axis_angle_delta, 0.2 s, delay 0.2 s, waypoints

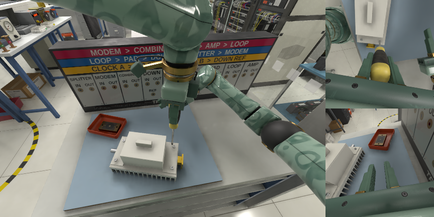R 566 -56 128, -9 88 -46, 100 10 -1, 20. L 400 -73 232, -1 0 -100, 93 -37 -1, 29. Base. Head -7 44. Camera 162 -10 492, 71 -9 -70, -12 -99 0

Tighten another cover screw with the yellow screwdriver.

right position: 0.0 0.0 0.0
left position: -0.1 -0.8 -1.1; rotation: 0.03 0.06 -1.00 0.4; gripper: 0.0
base: 0.0 0.0 0.0
